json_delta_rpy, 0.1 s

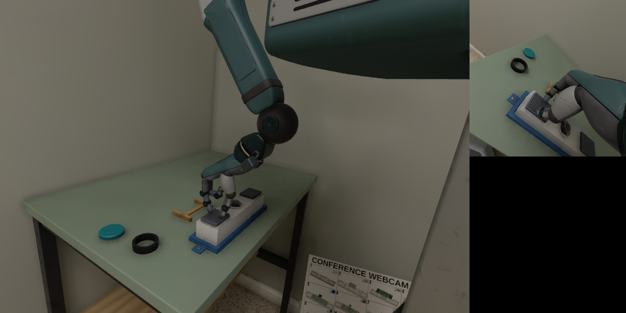R 309 138 876, 0 0 -100, 90 43 0, 9, tips 15 30 124, 15 64 125, 6 43 73. Base. Camera -107 387 1133, 79 -55 -26, -55 -83 8

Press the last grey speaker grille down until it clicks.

{"arm": {"grip": 0.12}}
